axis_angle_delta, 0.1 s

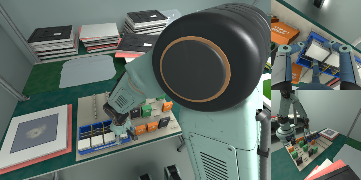R 303 189 813, -1 -1 -100, -1 100 -1, 50, tips 0 -34 146, 28 16 145, -29 16 146. Base. Camera 52 190 1437, 63 -17 -75, -26 -96 0

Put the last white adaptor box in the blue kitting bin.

position: 0.0 0.0 0.0; gripper: 6.0; thumb: 0.0 -0.3 0.0; index: 0.6 0.4 0.1; middle: -0.2 0.3 0.0
base: 0.0 0.0 0.0
